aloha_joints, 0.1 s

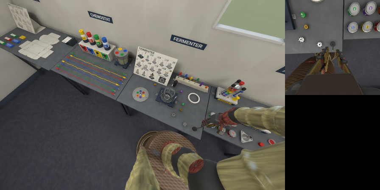R joints 31 -7 34 124 0 29 -29, 331 -177 966, -1 0 -100, -4 -100 0, 26. Torso joints 251. Base. Camera 31 214 1721, 40 18 -90, 40 -92 0
[0.536, -0.128, 0.597, 2.162, 0.000, 0.514, -0.498, 0.20, 0.251, 0.000, 0.000, 0.000]

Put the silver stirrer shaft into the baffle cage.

[0.539, -0.108, 0.619, 2.157, 0.001, 0.476, -0.501, 0.20, 0.251, 0.000, 0.000, 0.000]
